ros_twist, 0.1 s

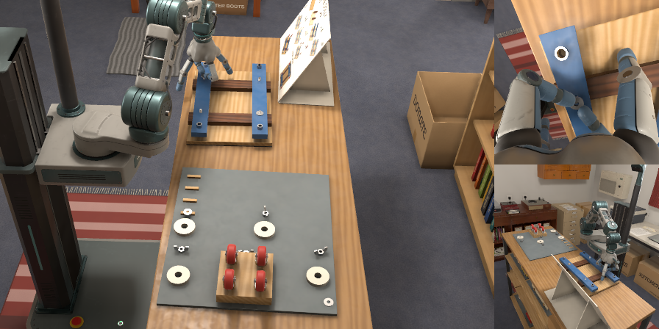R 348 380 51, 1 1 -100, 53 -85 0, 13, tips 0 -16 128, 99 0 156, 0 16 127, -97 0 156. Base. Camera 496 -1463 1308, 0 75 -67, 100 2 2

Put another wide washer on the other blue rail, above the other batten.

twist: {linear: {x: -0.002, y: 0.005, z: -0.006}, angular: {x: 0.00, y: 0.00, z: 0.00}}
gripper: {position: 0.000}
thumb: {thumb_x: 0.000, thumb_y: 0.000, thumb_z: 0.000}
index: {index_x: 0.000, index_y: 0.000, index_z: 0.000}
middle: {middle_x: 0.000, middle_y: 0.000, middle_z: 0.000}
ring: {ring_x: 0.000, ring_y: 0.000, ring_z: 0.000}
cmd_vel: {linear: {x: 0.000, y: 0.000}, angular: {z: 0.00}}
